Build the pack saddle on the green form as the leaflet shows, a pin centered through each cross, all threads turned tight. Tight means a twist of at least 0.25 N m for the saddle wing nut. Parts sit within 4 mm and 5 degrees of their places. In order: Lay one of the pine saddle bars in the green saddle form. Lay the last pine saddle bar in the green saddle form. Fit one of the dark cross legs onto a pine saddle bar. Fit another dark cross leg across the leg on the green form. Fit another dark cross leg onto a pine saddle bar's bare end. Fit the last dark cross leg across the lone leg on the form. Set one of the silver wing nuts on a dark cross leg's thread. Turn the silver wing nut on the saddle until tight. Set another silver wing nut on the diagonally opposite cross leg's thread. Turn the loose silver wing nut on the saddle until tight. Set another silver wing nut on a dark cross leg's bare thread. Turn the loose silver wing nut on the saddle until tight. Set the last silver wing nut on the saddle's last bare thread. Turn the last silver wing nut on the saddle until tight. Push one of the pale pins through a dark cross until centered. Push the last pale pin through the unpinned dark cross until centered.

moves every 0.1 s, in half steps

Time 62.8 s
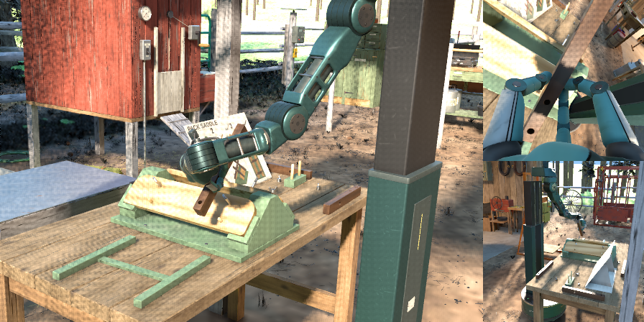C514 R483611626543547577587501450015t500470655i508504648m493504648e525567610

Ri494487493m505487494
Ri494487493m505487494
R503492510501498498500i495487493m505487494
R508478531501496496500i495486493m504487495
R526474545503500497500i495486493m504487495
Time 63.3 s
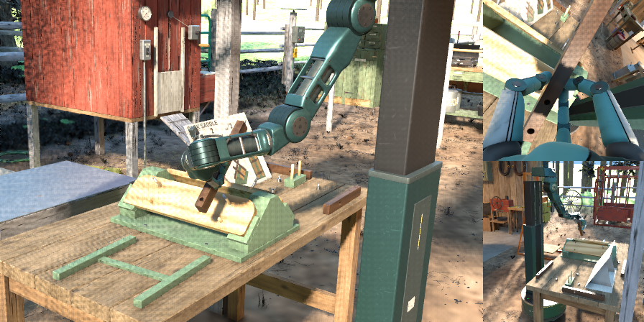C514 R484608629543547578588500452015t500470655i508504648m493504648e527569612

R546482548505508498500i495486493m504487495
R554496538506512496500i495486494m504487495
R546510527503512497500i495486494m504487495
R527514514i496486494m503487495
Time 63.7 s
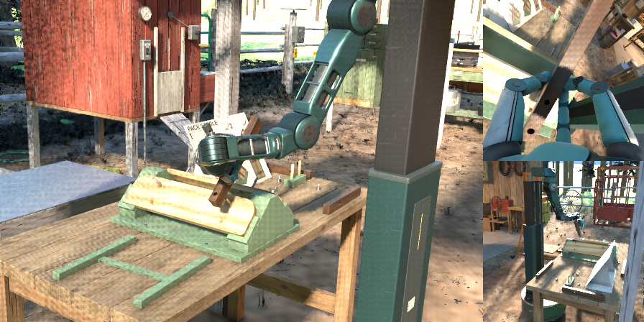C514 R494608636549544575584500445015t500470655i508504648m493504648e535575618

R511508504503504499500i496486493m503487495
Ri496486493m503487495
Ri496486494m503487496
Ri496486494m503487496
R496506499i496486494m503487496
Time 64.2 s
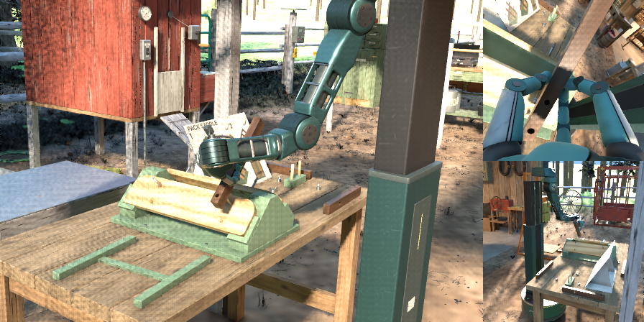C514 R494609637550543575583500445015t500470655i508504648m493504648e535575619

R487516495500498500500i496486494m503487495
R480524491i496486494m503487495
R476526489i496486494m503487495
R479526493i496486494m503487495
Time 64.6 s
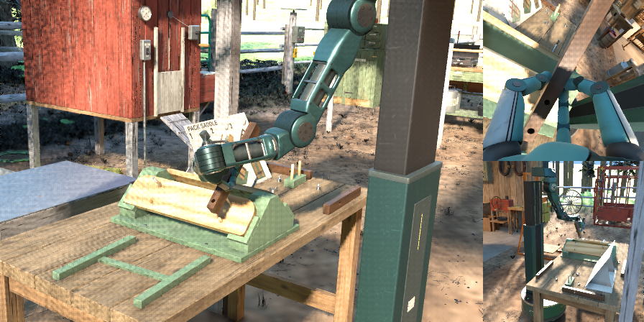C514 R491613635549543575584500445015t500470655i508504648m493504648e531573617

R486524497i496486494m503487495
R494518500i496486494m503487495
R497508501t500535482i496486494m503487495
R502504501i496486494m503487495
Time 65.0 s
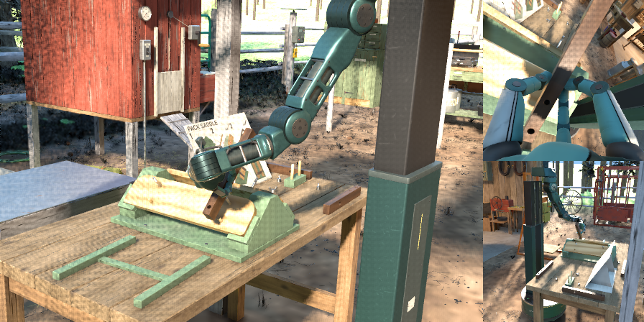C514 R489617635549543575584500445015t500470655i508504648m493504648e528571615

R500502500i496486494m503487495
R500502500i496486494m503487495
R502500501i496486494m503487495
Ri496486494m503487495
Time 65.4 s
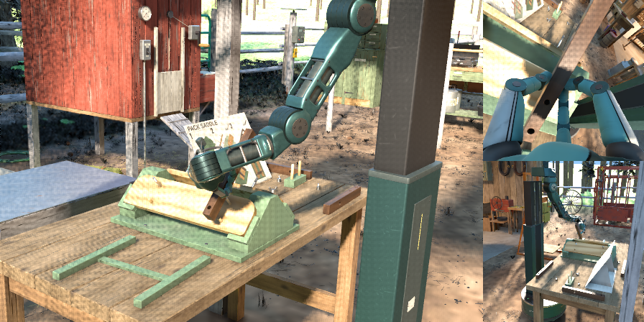C514 R489617635549543575584500445015t500470655i508504648m493504648e528571615

R504498501i496486494m503487495
R501498503i496486494m503487495
R501498504500500500500i496486494m503487495
R499500502i496486494m503487495
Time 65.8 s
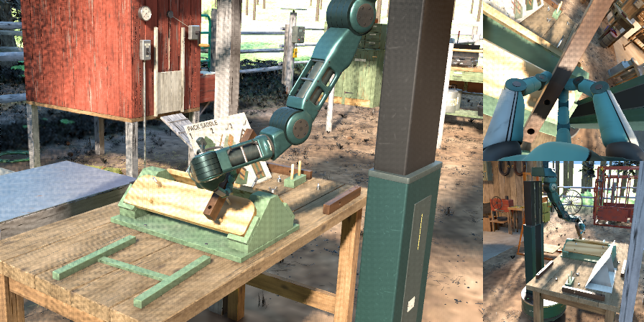C514 R489617635549544575584500445015t500470655i508504648m493504648e529571615

R497502501i496486494m503487495
R498502499i496486494m503487495
R502502501i496486494m503487495
R504502501i496486494m503487495
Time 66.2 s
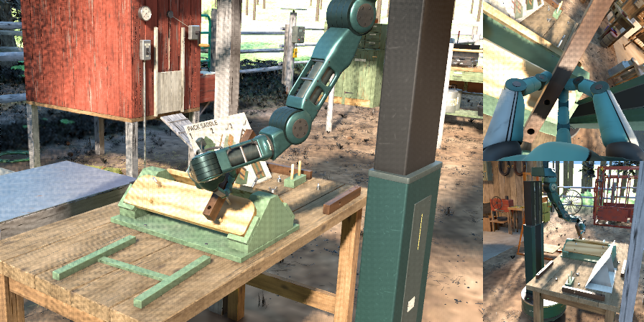C514 R489617635549544575584500445015t500470655i508504648m493504648e529571615

R505504504i496486494m503487495
Ri496486494m503487495
Ri496486494m503487495
Ri496486494m503487495
Ri496486494m503487495
Ri496486494m503487495
R501500503i496486494m503487495
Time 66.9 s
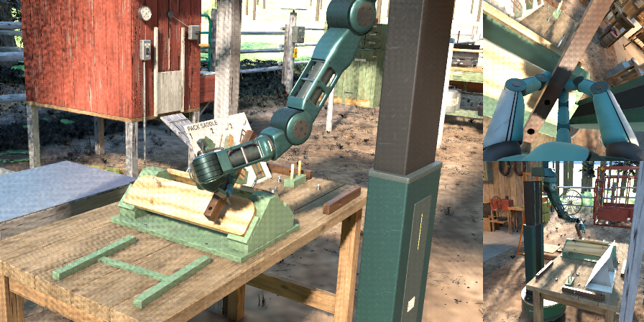C514 R490618636549544575584500445015t500470655i508504648m493504648e529571616

R504504506503500499500i496486494m503487495
R506508506506500496500i496486494m503487495
R504508506508500496500i496486494m503487495
R501504503503502497500i496486494m503487495
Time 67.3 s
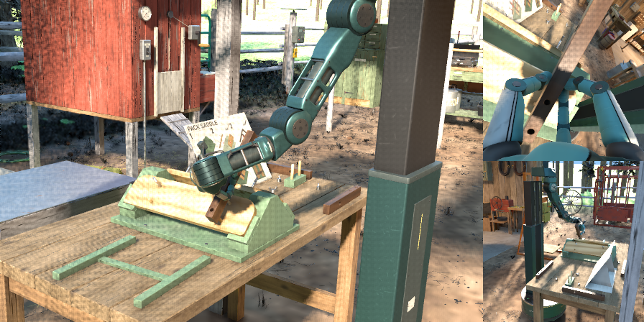C514 R490619637550540577584500445015t500470655i508504648m493504648e528571615

R501502503497506497500i496486494m503487495
R503502503496504501500i496486494m503487495
R503502503502494507500i496486494m503487495
R504502501506490506500i496486494m503487495
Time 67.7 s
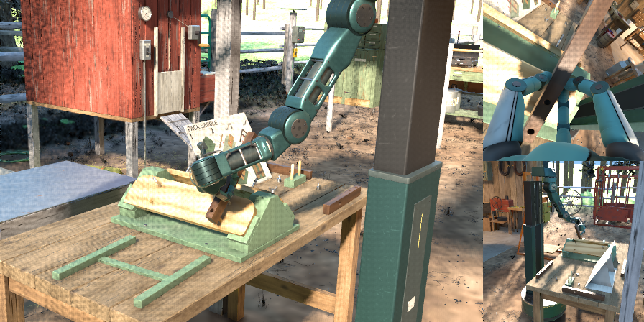C514 R491620638550542576583500445015t500470655i508504648m493504648e529571616

R502500501504498499500i496486494m503487495
R501502503499504496500i496486494m503487495
R501504504494504500500i496486494m503487496
R502504505i496486494m503487496
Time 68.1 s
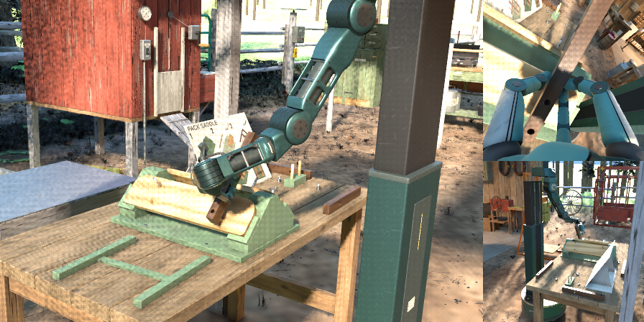C514 R491621638550542576584500445015t500470655i508504648m493504648e529572616

R503500503497500503500i496486494m503487496
Ri496486494m503487495
Ri496486494m503487495
Ri496486494m503487495
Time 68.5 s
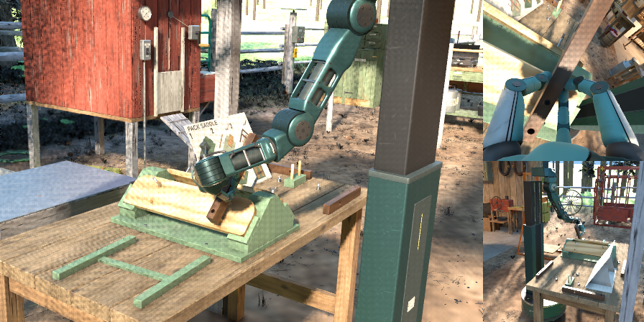C514 R491621638549544575584500445015t500470655i508504648m493504648e531573617

Ri496486494m503487495
R500500500i496486494m503487495
R504504506i496486494m503487495
R507510509i496486494m503487495
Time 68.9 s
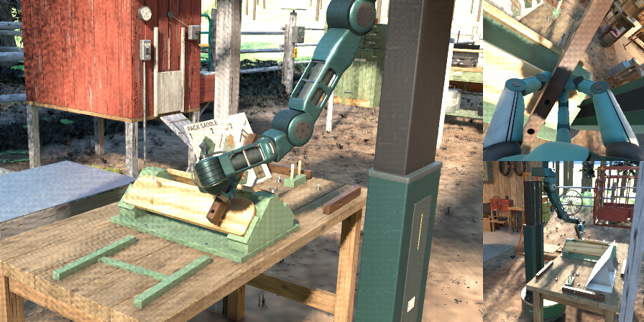C514 R491621639549544575584500445015t500470655i508504648m493504648e531573617

R510514512i496486494m503487495
R508516513i496486494m503487495
R508514513i496486494m503487495
R507512509i496486494m503487495
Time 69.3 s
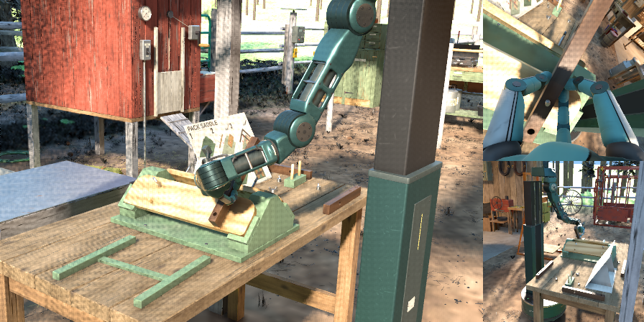C514 R493624641549544575584500445015t500470655i508504648m493504648e532574619

R506508506i496486494m503487495
R504506506i496486494m503487495
Ri496486494m503487495
Ri496486494m503487495
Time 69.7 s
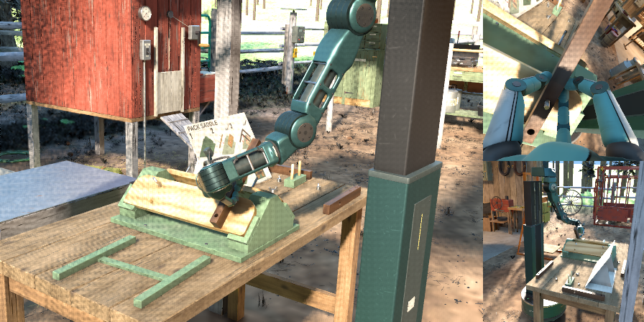C514 R494626642549543575584500445015t500470655i508504648m493504648e533574619

Ri496486494m503487495
Ri496486494m503487495
Rt500527488i495493496m502491497
Rt500510497i499496499m501497499
Rt500499500i501500500m499500500
Rt500499500i501501500m499501500
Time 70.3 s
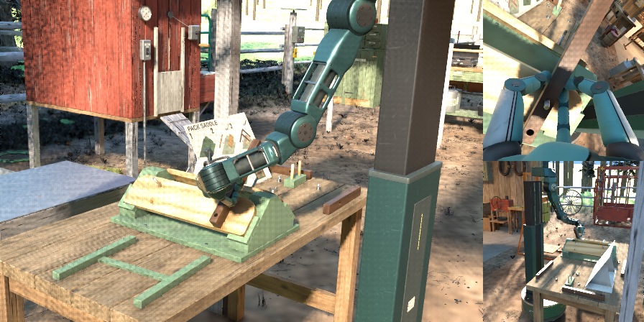C514 R494626642549543575584500445017t500468655i508505648m492505648e533574619

Rt500499500i502501500m498501500
Rt500499499i502501500m497502500
Rt500496499i508505501m492505501
Rt500493498i519511503m480511503
